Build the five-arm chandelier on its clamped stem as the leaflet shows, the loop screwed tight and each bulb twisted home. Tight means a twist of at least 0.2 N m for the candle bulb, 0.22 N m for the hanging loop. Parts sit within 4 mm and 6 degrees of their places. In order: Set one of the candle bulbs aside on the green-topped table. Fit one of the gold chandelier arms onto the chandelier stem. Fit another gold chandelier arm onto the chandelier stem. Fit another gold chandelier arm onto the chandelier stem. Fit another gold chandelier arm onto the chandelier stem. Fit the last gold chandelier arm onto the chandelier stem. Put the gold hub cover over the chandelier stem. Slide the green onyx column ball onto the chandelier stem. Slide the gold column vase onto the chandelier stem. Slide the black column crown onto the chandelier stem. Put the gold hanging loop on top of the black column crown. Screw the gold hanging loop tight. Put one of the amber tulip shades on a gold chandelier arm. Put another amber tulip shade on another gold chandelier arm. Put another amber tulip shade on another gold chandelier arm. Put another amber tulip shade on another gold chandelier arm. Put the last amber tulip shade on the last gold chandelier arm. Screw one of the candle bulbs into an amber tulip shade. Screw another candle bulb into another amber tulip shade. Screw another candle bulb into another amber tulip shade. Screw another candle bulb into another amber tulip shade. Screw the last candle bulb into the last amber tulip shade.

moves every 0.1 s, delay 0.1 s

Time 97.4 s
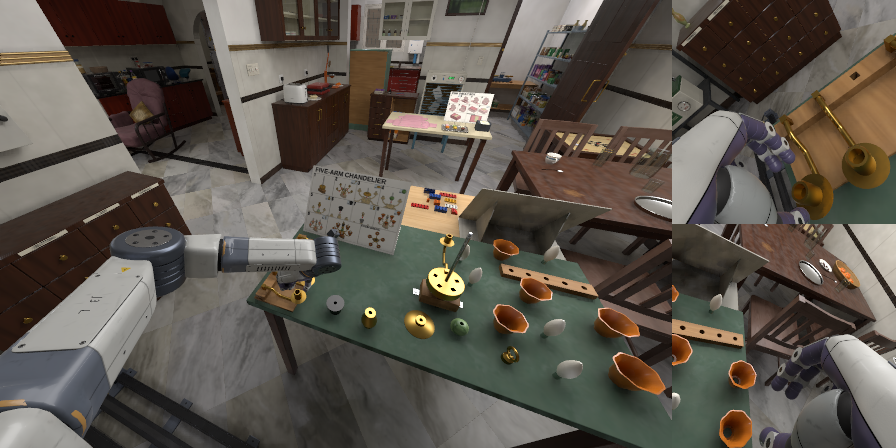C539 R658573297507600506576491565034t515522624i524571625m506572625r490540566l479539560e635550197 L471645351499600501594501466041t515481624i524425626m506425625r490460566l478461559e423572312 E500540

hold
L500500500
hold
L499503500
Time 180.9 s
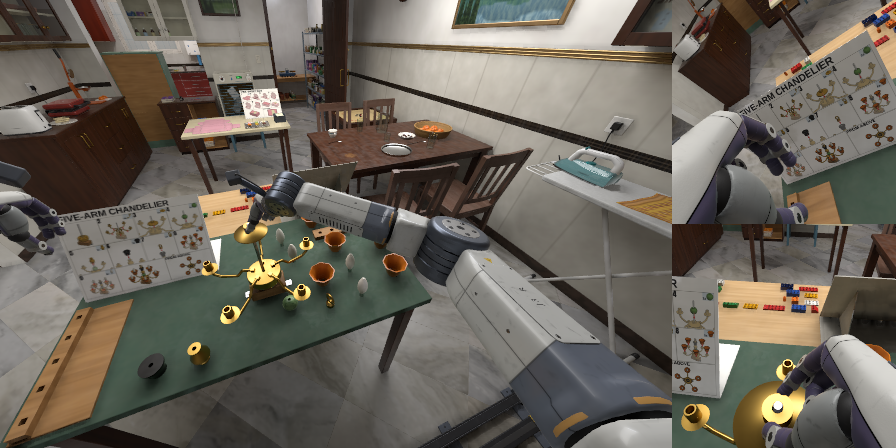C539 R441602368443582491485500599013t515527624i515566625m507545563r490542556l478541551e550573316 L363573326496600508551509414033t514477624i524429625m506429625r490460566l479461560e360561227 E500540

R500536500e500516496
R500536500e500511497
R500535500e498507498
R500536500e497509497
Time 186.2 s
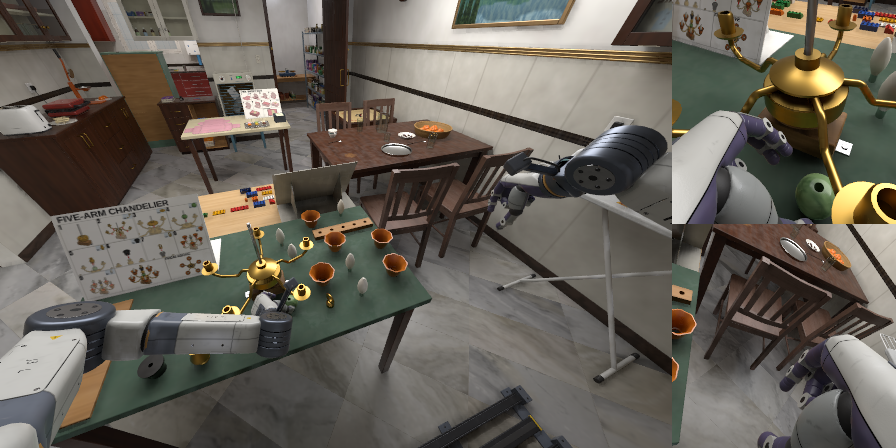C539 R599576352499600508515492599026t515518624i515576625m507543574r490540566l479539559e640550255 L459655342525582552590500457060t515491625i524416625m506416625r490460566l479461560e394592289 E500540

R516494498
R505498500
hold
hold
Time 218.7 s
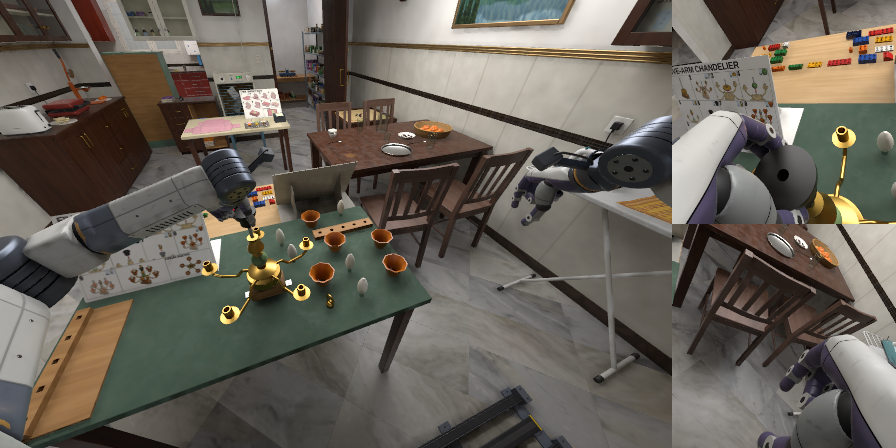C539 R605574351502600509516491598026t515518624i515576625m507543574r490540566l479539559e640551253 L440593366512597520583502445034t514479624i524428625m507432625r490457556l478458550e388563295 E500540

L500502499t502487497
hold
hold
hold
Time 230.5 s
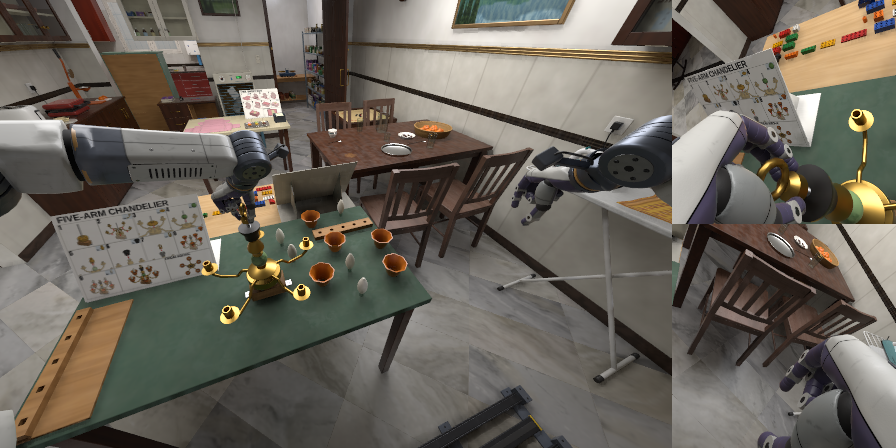C539 R605574351502600509516491598026t515518624i515576625m507543574r490540566l479539559e640550253 L440590367500600500584500445021t515472624i524436625m506436625r490457556l478458551e401523298 E500540

hold
L500503501499500501500
L500506501499500502500
L500508501500500502500
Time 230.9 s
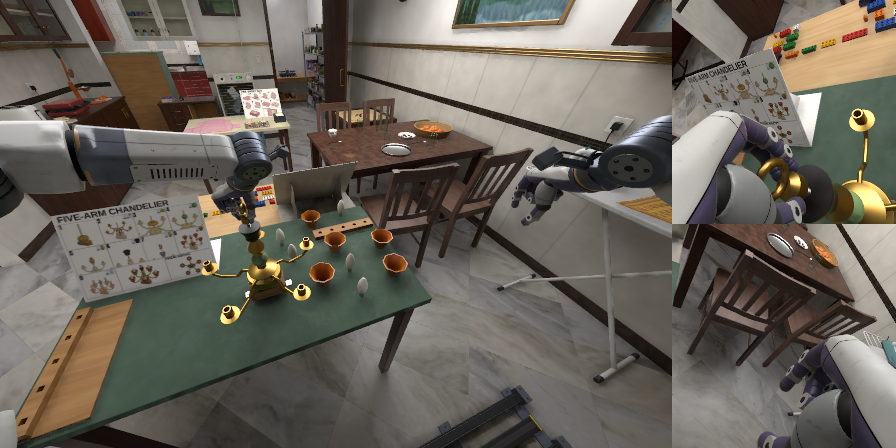C539 R605574351502600509516491598026t515518624i515576625m507543574r490540566l479539559e640550253 L440591367498600499584501445021t515472624i524436625m506436625r490457556l478458551e402523299 E500540

L500508501
L500507500
L500505500
L499503500
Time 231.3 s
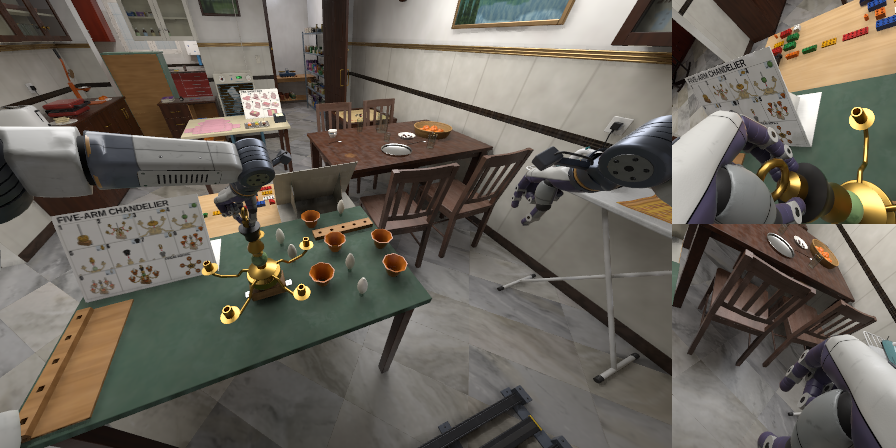C539 R605574351502600509516491598026t515518624i515576625m507543574r490540566l479539559e640550253 L440594367498600500583502445021t515472624i524437625m506437625r490457556l478458551e402525300 E500540

L499501500
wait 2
L499500500500512499500t502484496m500508497
L499499499500526498500t502483496e477500484
L499499499500541497500
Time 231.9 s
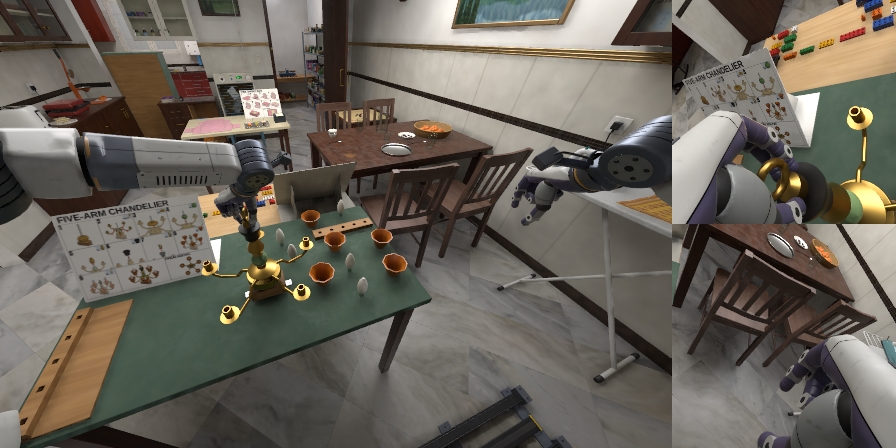C539 R605574351501600509516491598026t515518624i515576625m507543574r490540566l479539559e640550253 L440594367498600500577501436021t515472624i524437625m506437625r490457556l478458551e397525297 E500540

L499499499500551498500i499507498e461508470
L499499499500554500500
L500499500501553500500
L500499500501549499500t498484495e476514479
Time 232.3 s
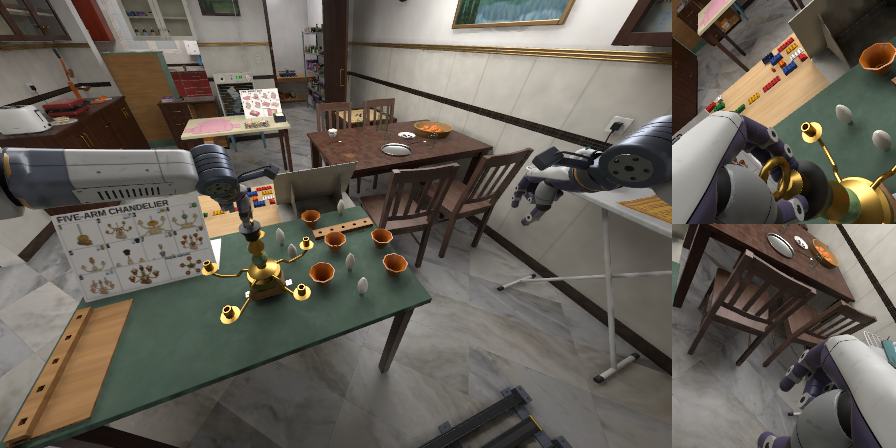C539 R605573351502600509516491598026t515518624i515576625m507543574r490540566l479539559e640550253 L440594367499600499516499401020t517472624i524436625m506437625r490457556l478458551e383530285 E500540

L500499500501543499500
L500499500501540500500
L500499500501539500500
L499499500500539499500
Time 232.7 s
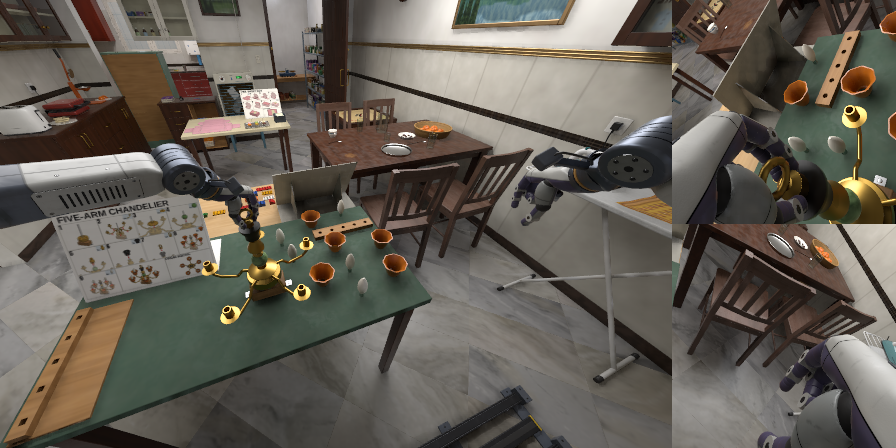C539 R605574351502600509516491598026t515518624i515576625m507543574r490540566l479539559e640550253 L440594367499600500461499408020t517471624i524435625m506436625r490457556l478458551e379534282 E500540

L499499500500539499500
L499499500500542499500t497485496m499509496
L499499500500546500500
L499499500500551500500
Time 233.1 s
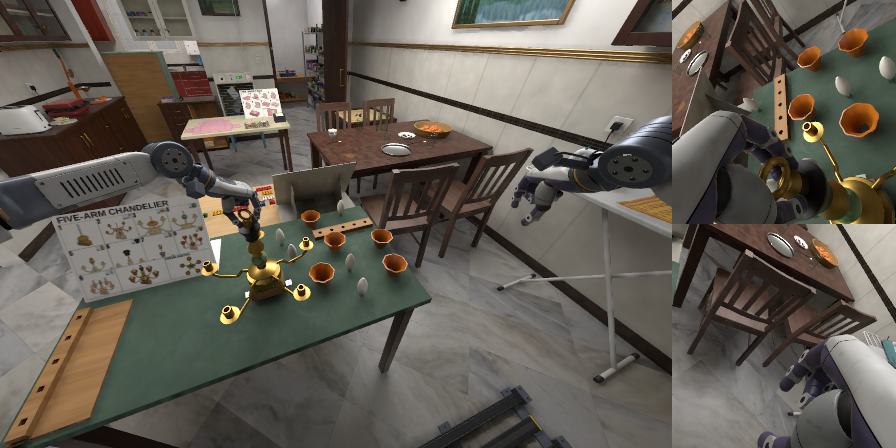C539 R605574351502600509516491598026t515518624i515576625m507543574r490540566l479539559e640550253 L440594367499600500413499451020t516471624i524435625m506436625r490457556l478458551e381544287 E500540

L499499500500555500500e534509536
L499500500499558500500
L500500500499559500500
L500499500499555500500
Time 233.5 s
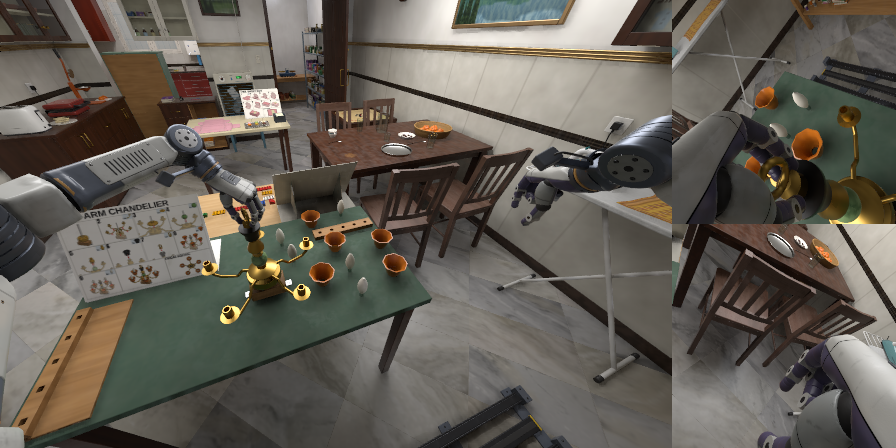C539 R605574351502600509516491598026t515518624i515576625m507543574r490540566l479539559e640550253 L440594367500600501404499529020t515471624i524435625m505435625r490457556l478458551e397547303 E500540

L500499500499544500500e548498526
L500499499499530500500
L500499499500515501500
hold
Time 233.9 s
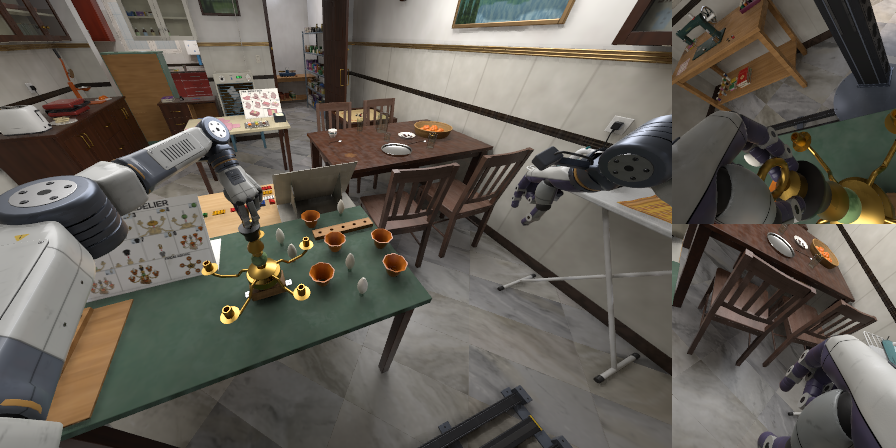C539 R605574351502600509516491598026t515518624i515576625m507543574r490540566l479539559e640550253 L440594367501600500432500573020t515471624i524436625m505436625r490457556l478458551e410547310 E500540

hold
hold
Lt500491498i499505499m500506498
L500500500t500498500i500501500m500501500
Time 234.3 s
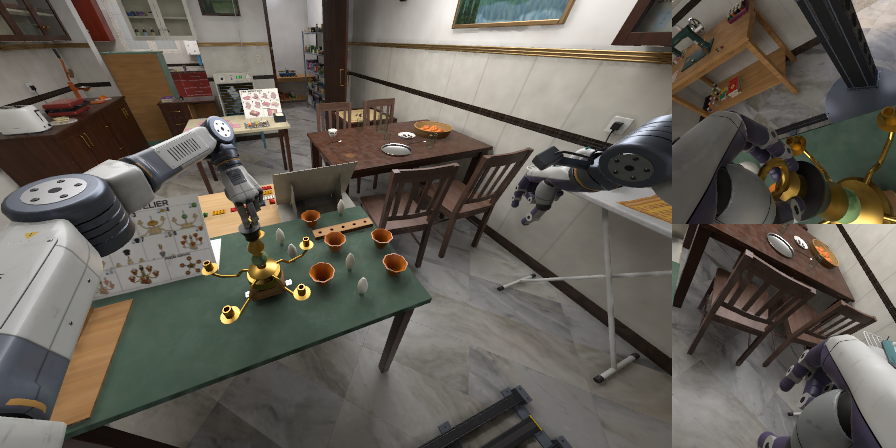C539 R605573351502600509516491598026t515518624i515576625m507543574r490540566l479539559e640550253 L440594367500600500435500576021t514472625i524436625m505435625r490457556l478458551e411547310 E500540

Lt500502500i500498500m500498500
Lt500503500i500496500m500496500
Lt500504500i500495500m500495500
Li500497500
Lr500501504l500501501
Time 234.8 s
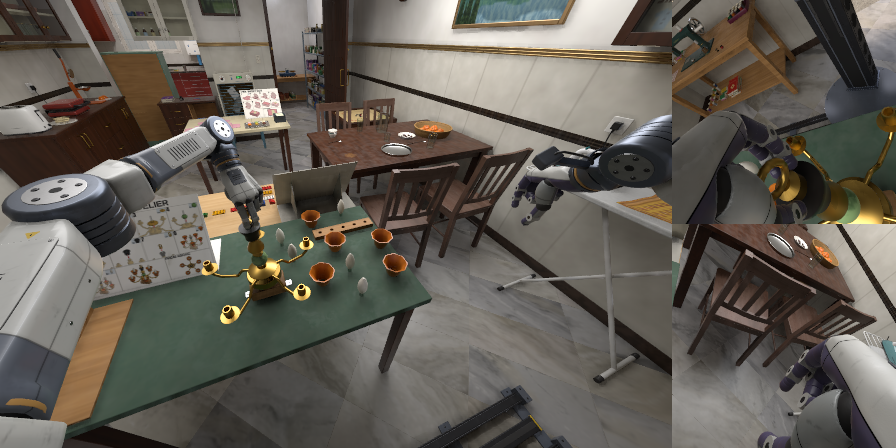C539 R605573351502600509516491598026t515518624i515576625m507543574r490540566l479539559e640550253 L440594367500600500435500576030t514476625i524431625m505430626r490457556l478458551e411547310 E500540

Li500499500l500502505
Lt501500500m501500500r500503504l500501504
Lr500501505l500500504
L500500500500496500500r500501505l501501504
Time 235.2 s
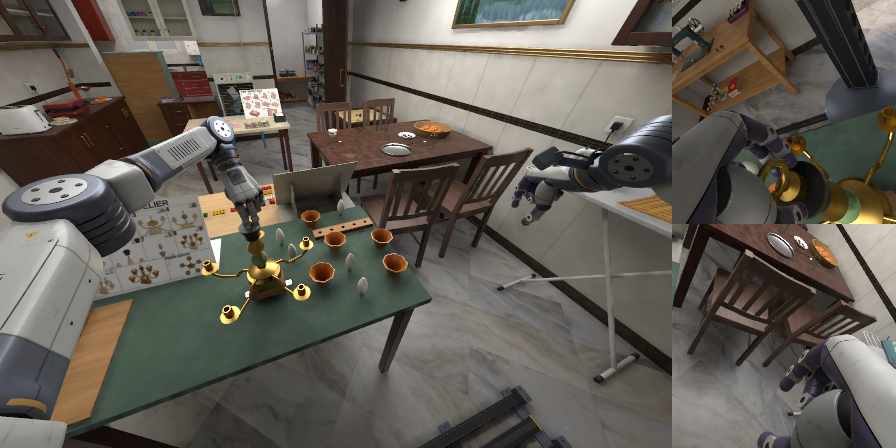C539 R605573351502600509516491598026t515518624i515576625m507543574r490540566l479539559e640550253 L440594367500600500435500576032t515477625i524430625m506430626r490460562l478460555e411547310 E500540

L500500500500485500500r500500504l501501504
L499500500500470500500
L498500500500455500500r500500501e454499474
L499499500500445499500
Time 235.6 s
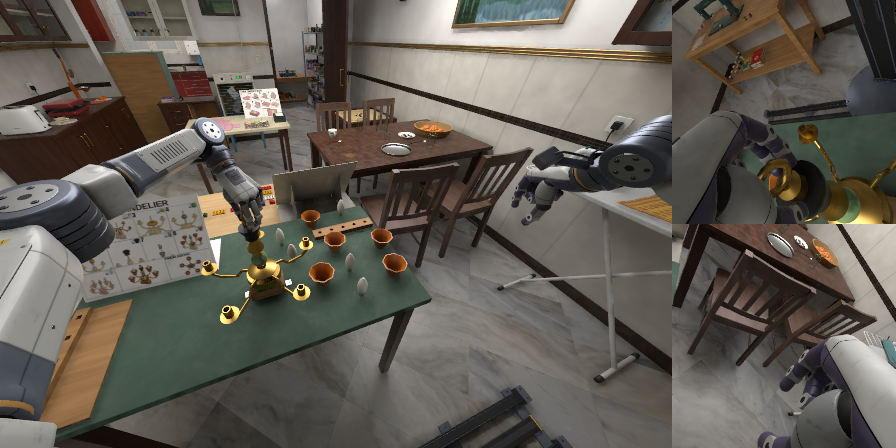C539 R605574351501600509516491598026t515518624i515576625m507543574r490540566l479539559e640550252 L440594367499600500410499544032t515477625i524430625m506430626r490460566l479461559e400547304 E500540

L499499499500440499500e447493458
L500499499501441499500
L501499499501446499500
L502499500501450499500e476485470
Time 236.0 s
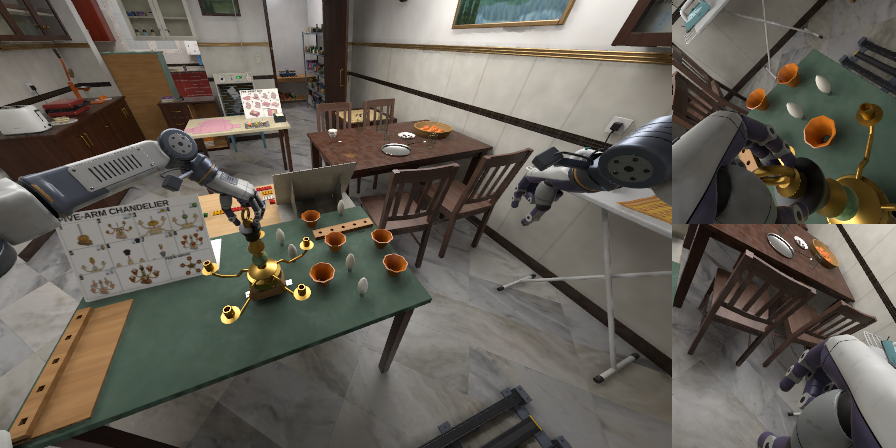C539 R605574351502600509516491598026t515518624i515576625m507543574r490540566l479539559e640550253 L440594367499600499407499464032t515477625i524430625m506430626r490460566l479461559e382544289 E500540

L501499501501455499500e487477479
L501499500501459499500
L501500499501461499500
L501500499500461500500
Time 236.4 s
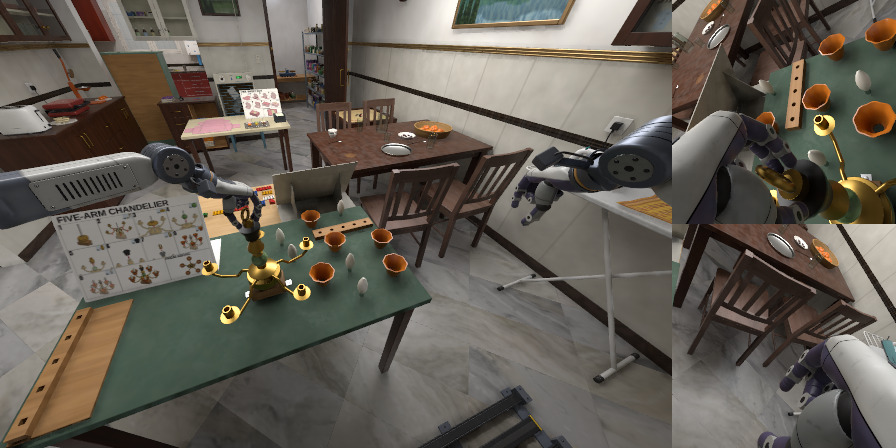C539 R605574351502600509516491598026t515518624i515576625m507543574r490540566l479539559e640550253 L440594367500600500445500416032t515477625i524430625m506430626r490460566l479461559e378535282 E500540

L500500500500462500500e504494503
L500500501500462500500e505503508
L500501501500457500500
L500500501500450500500
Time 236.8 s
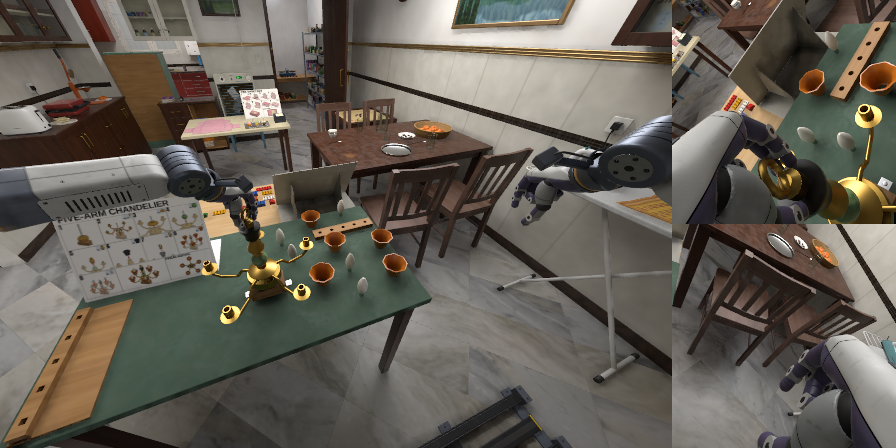C539 R605574351502600509516491598026t515518624i515576625m507543574r490540566l479539559e640550253 L440594367500600500492500400032t515477625i524430625m506430626r490460566l479461559e379534283 E500540

L501499501500446500500e532484528
L502499501499442500500
L501500501499440501500
L500501500499440501500e546497533
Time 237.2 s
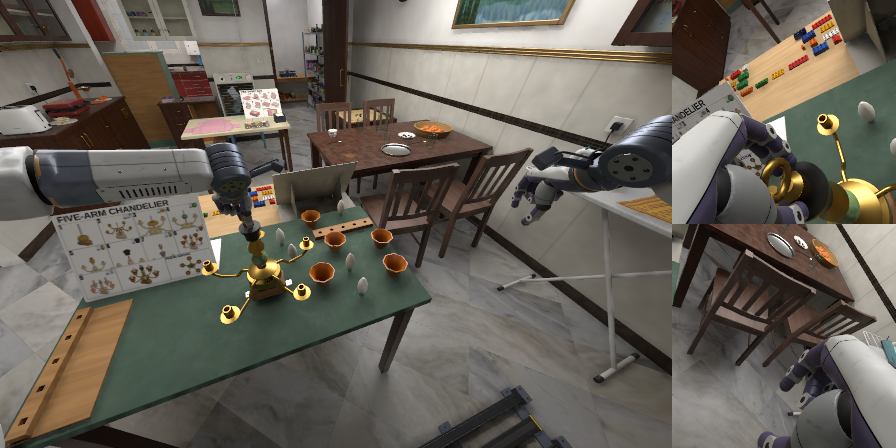C539 R605573351502600509516491598026t515518624i515576625m507543574r490540566l479539559e640550253 L440594367501600500573500432032t515477625i524430625m506430626r490460566l479461559e395529297 E500540

L500501500499440501500
L500501499498439500500e546504527
L501501499498444500500e543501521
L501500499499456500500e534498514
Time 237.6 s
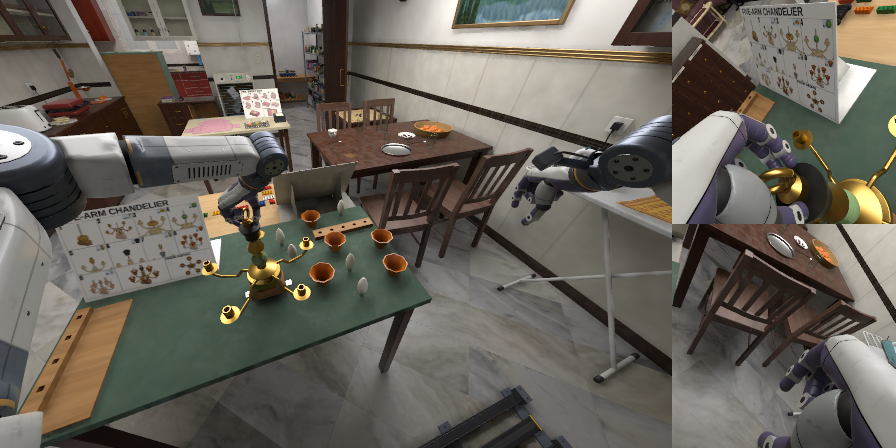C539 R605574351502600509516491598026t515518624i515576625m507543574r490540566l479539559e640550253 L440594367500600500599500510032t515477625i524430625m506430626r490460566l479461559e413530308 E500540

L501499500499472500500t500493500i500505500m500506500
L500499500499487500500
Lt500494500i500505500m500506500
Lt500499499i500505500m500501499
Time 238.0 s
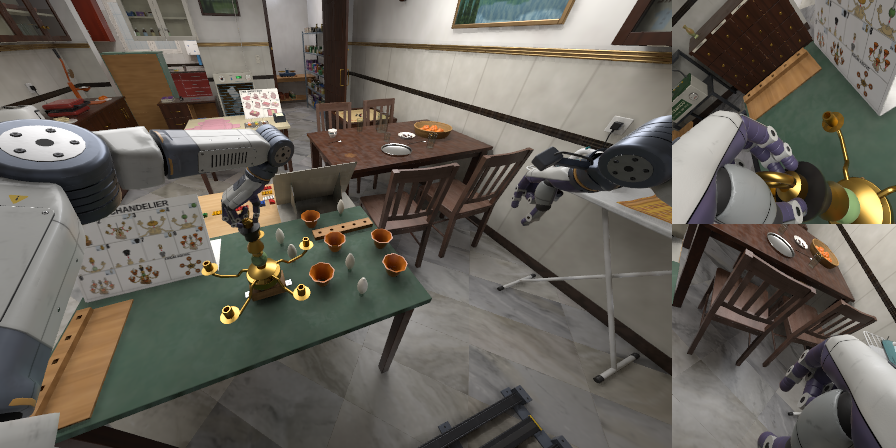C539 R605574351502600509516491598026t515518624i515576625m507543574r490540566l479539559e640550253 L440594367500600500594500535023t515473625i524435625m506435626r490460566l479461559e419530310 E500540

L499501499500505500500t500494499i500501500m500502499
L500501500500517500500t501487497i499503499m500505498r500500498l500500499
L500500500500532500500t501480494i499505498m499508497r500500497l500500497e483488489
L499500499501546500500t501480494i499507498m499508497r500500497l501500497
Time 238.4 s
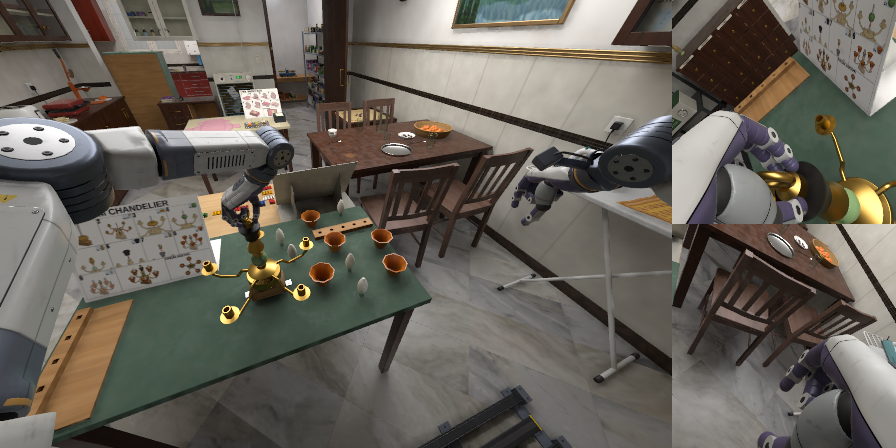C539 R605574351501600509516491598026t515518624i515576625m507543574r490540566l479539559e640550253 L440594367500600500599500511021t516471625i524435625m506435625r490460564l479461558e415528308 E500540

L498500499501555500500m500509497r500500497e462487477
L498499500500559500500r500500497l501499498
L498499500500560500500t499482494r500500497l500500498e455497470
L499499500500560500500r500500497l500500498
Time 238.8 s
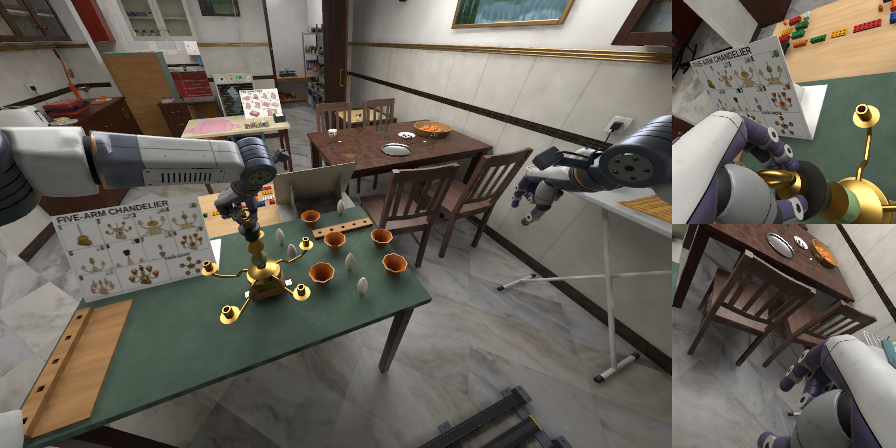C539 R605574351501600509516491598026t515518624i515576625m507543574r490540566l479539559e640550253 L440594367500600499576500435020t517471625i524436625m506436625r490460561l479460555e398525297 E500540

L499499500501559500500r500499497l500500498e455509466
L499499500501556499500
L499499500501552499500
L499499500501547499500t498482495r499499498l500499499e477513479
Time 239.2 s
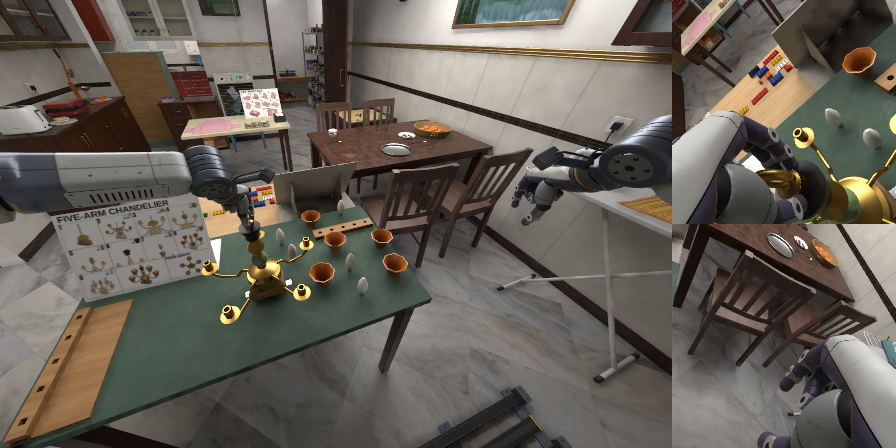C539 R605573351501600509516491598026t515518624i515576625m507543574r490540566l479539559e640550253 L440594367500600499504499400020t517471624i524436625m506435626r490459558l479460553e383530285 E500540

L499499501501541500500
L499498501501539500500
L499498501500539499500i498508497r500498499l500499499
L499499501500538499500
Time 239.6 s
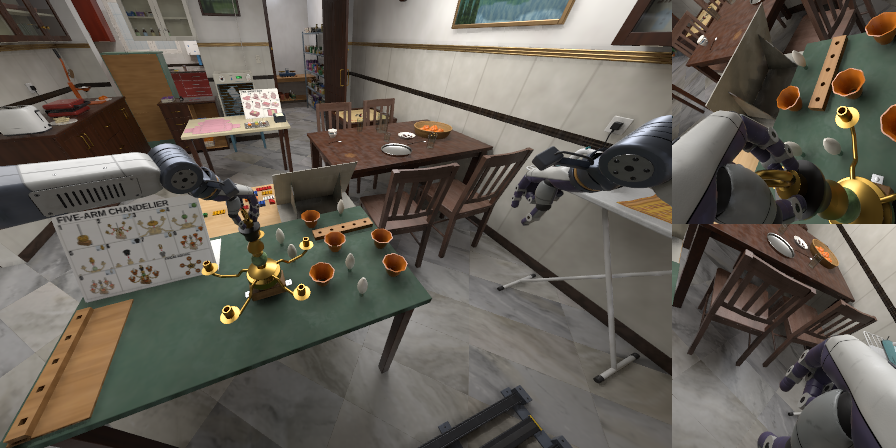C539 R605574351502600509516491598026t515518624i515576625m507543574r490540566l479539559e640550253 L440594367499600500448499414020t516471625i524436625m506435626r490458556l478459552e378535282 E500540

L499499501500539499500
L499499501500542499500
L499499501500546499500
L499499501500549499500
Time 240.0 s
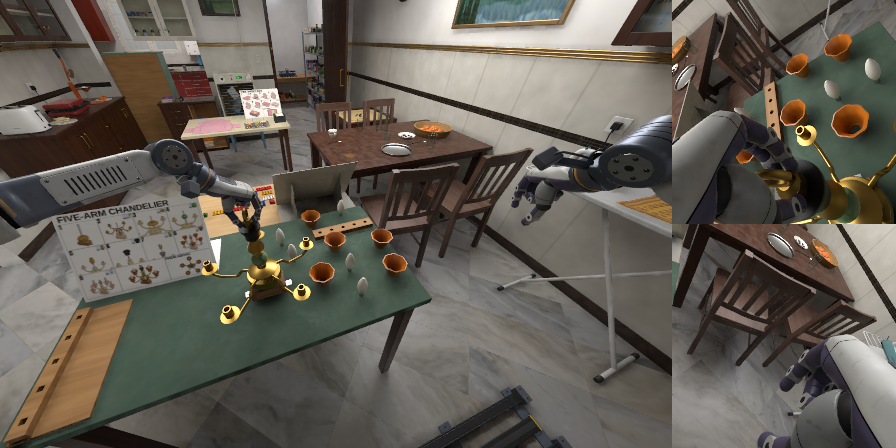C539 R605574351502600509516491598026t515518624i515576625m507543574r490540566l479539559e640550253 L440594367499600500408499460020t516470625i524435625m506435626r490457556l478459551e381544287 E500540

L499499501500554500500e534509536
L500499501500559500500
L500499501499560500500t498484495
L500499500499555500500e556500537
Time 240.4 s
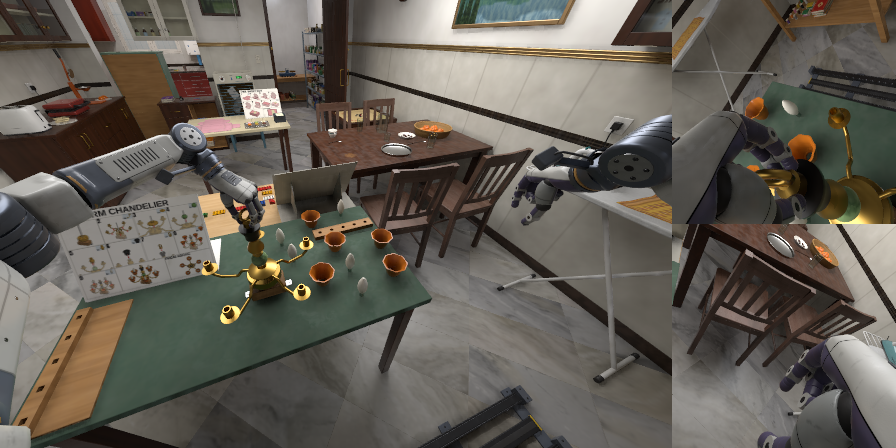C539 R605573351502600509516491598026t515518624i515576625m507543574r490540566l479539559e640550253 L440594367500600501408499540020t516470625i524435625m506434626r490457556l478459551e398548303 E500540

L501499500499543500500
L501499500499528500500
L500499499499514500500
hold
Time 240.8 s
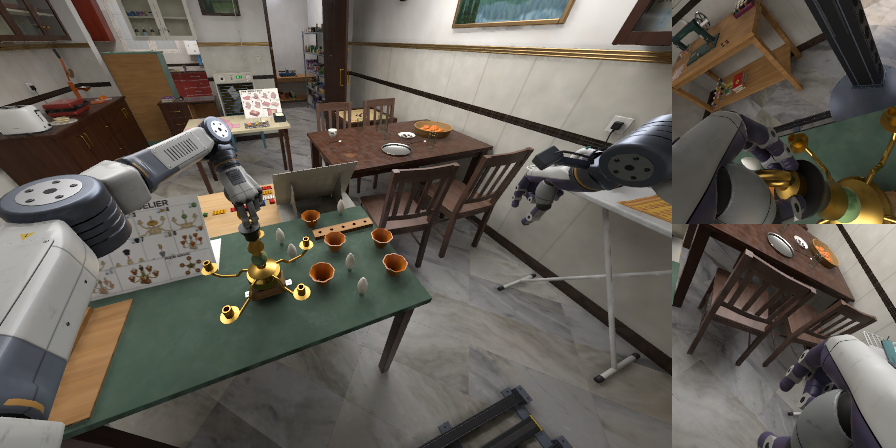C539 R605573351502600509516491598026t515518624i515576625m507543574r490540566l479539559e640550253 L440594367501600500435500576020t515470625i524435625m506434626r490457556l478459551e411547310 E500540

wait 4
L501498499
hold
hold
Lt499486496i499506499m500508497
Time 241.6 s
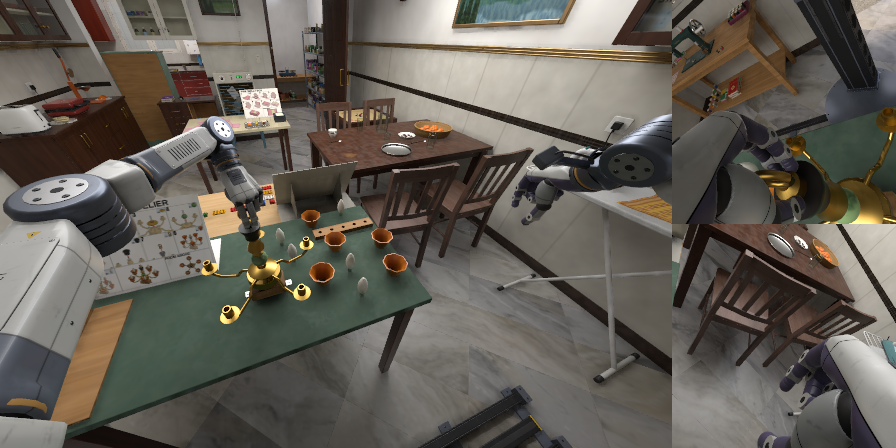C539 R605573351502600509516491598026t515518624i515576625m507543574r490540566l479539559e640550253 L440594367500600500435500576020t515471625i523436625m506435626r490457556l478459551e412547310 E500540

L501499499500498500500t500495499i500502500m500503499
L501499499500488500500t500501500i500499500m500499500
L500499500500475500500t500503500i500497500m500497500
L499500500500459500500t500504500i500495500m500495500e458499478
L499500500500447500500t501505499i500494500r500501502l500501503
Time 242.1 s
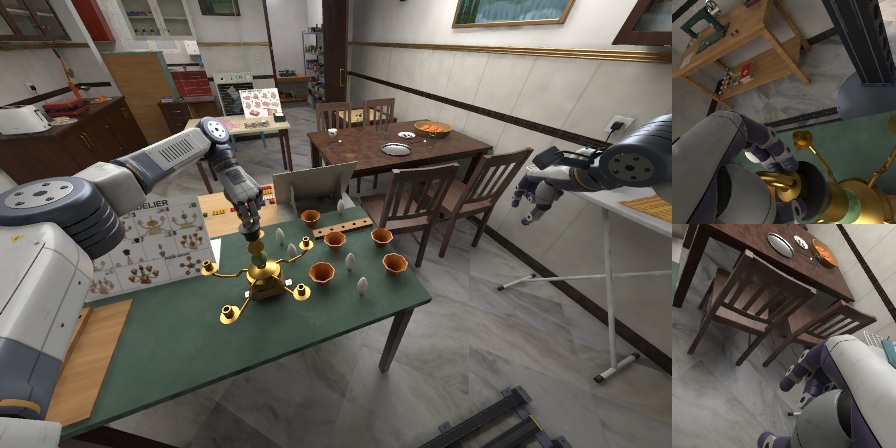C539 R605573351501600509516491598026t515518624i515576625m507543574r490540566l479539559e640550253 L440594367500600500418500558026t514474625i524433625m506433626r490457556l478459551e402547305 E500540

L499499499500441500500t501503500i500497500r500502506e445495458
L499499499501440499500r500501504l501503504
L500499499501444499500r500503504l501501504e463489463
L501500500501449499500m500500499r500502504
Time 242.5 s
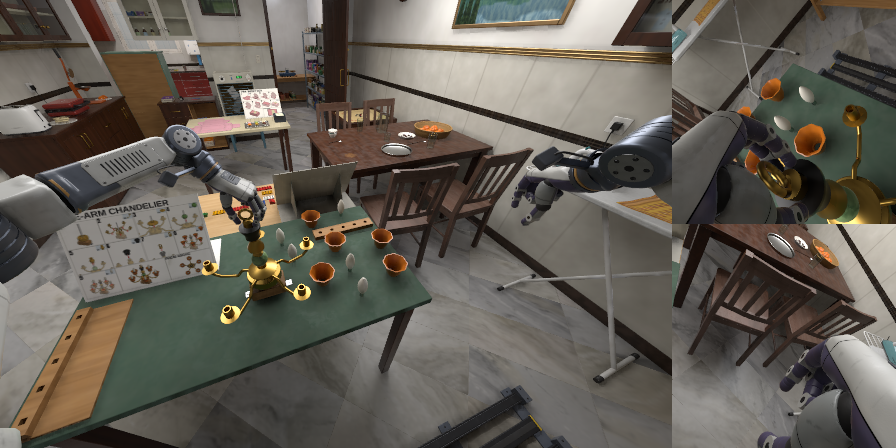C539 R605573351502600509516491598026t515518624i515576625m507543574r490540566l479539559e641550253 L440594367499600499401499488033t515477625i524429625m506429626r490459560l478460554e386546293 E500540

L501500500501453499500l500499503e483479475
L500500500501457499500t500499499l500500502
L500500500501460499500r500500502
L501500500500462500500r500499501l500500501
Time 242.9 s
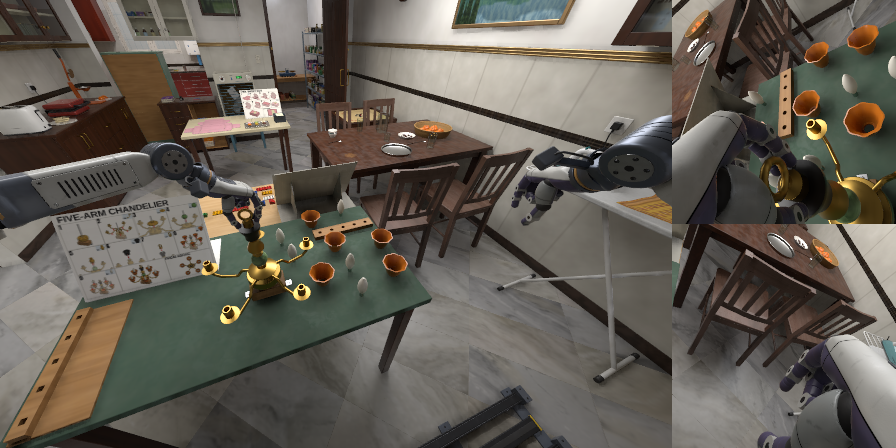C539 R605574351501600509516491598026t515518624i515576625m507543574r490540566l479539559e640550253 L440594367500600500437500423032t515477624i524429625m506429625r490461564l478461559e378536282 E500540

L501500500500462500500r500499501e504489501
L501500500500462500500e505501507
L500500501500458500500
L500500501500453500500
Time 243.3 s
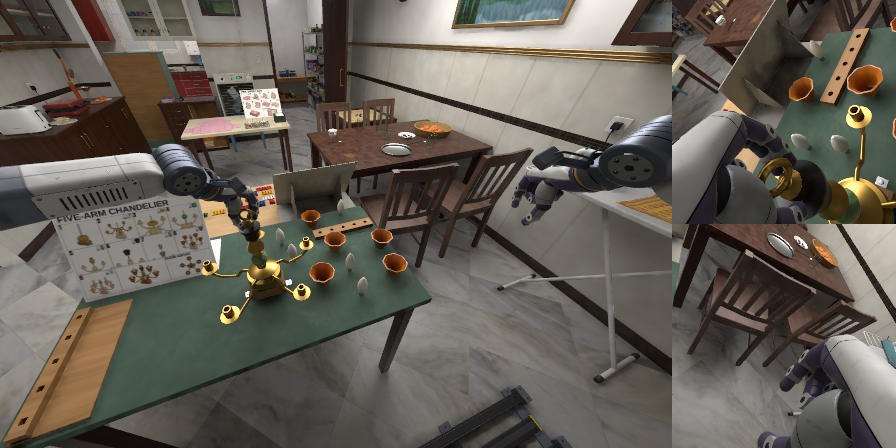C539 R605573351502600509516491598026t515518624i515576625m507543574r490540566l479539559e640550253 L440594367500600500487500401032t515476624i524429625m506429625r490460566l478460559e380534284 E500540

L500500501500447500500e529487527
L501501500499443500500
L501500501499441500500e544488534
L500501500499440501500
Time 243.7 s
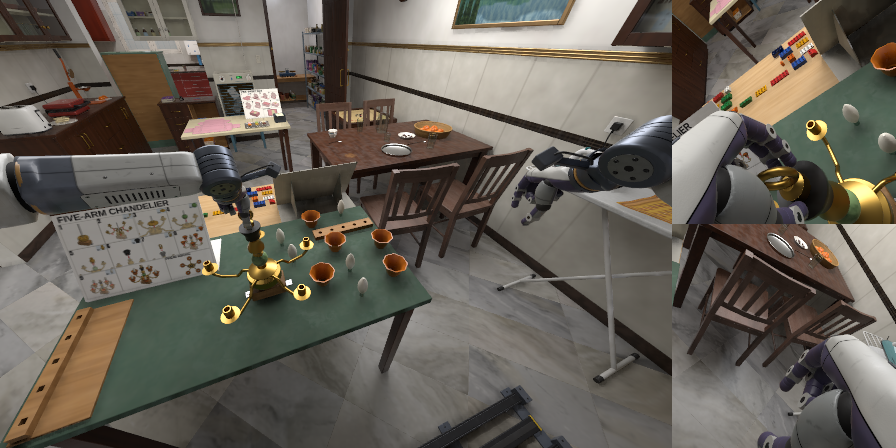C539 R605574351502600509516491598026t515518624i515576625m507543574r490540566l479539559e640550253 L440594367501600500560499420032t515476624i524429625m506429625r490460566l478460559e394529296 E500540

L500500500499440501500
L500501499499439500500e545505528
L501501499498442500500e546500523
L501501499498453500500e537499516
